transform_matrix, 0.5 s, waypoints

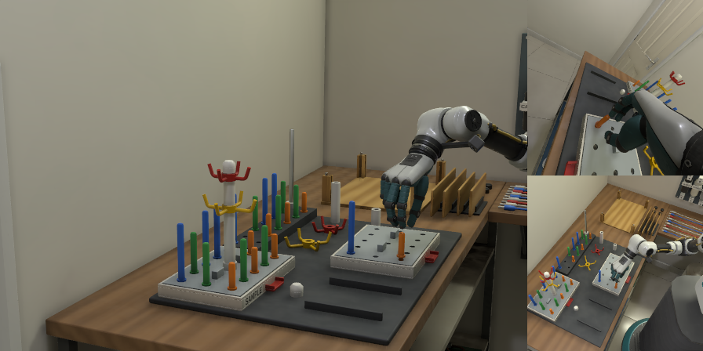R 377 -215 113, 12 14 -98, 70 69 18, 26, tips 16 26 124, 24 67 125, 6 67 125, -10 40 66, -21 39 59. Base. Camera 678 1271 541, -1 -98 -22, -100 1 0
matrix: -0.705 0.699 0.116 0.377 0.709 0.691 0.141 -0.215 0.019 0.181 -0.983 0.113; gripper: 0.026; thumb: 0.016 0.026 0.124; index: 0.024 0.067 0.125; middle: 0.006 0.067 0.125; ring: -0.010 0.040 0.066; little: -0.021 0.039 0.059
base: 0.000 0.000 0.000

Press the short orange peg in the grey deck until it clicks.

matrix: -0.705 0.699 0.116 0.376 0.709 0.691 0.141 -0.215 0.018 0.182 -0.983 0.091; gripper: 0.027; middle: 0.006 0.068 0.125; little: -0.021 0.040 0.059
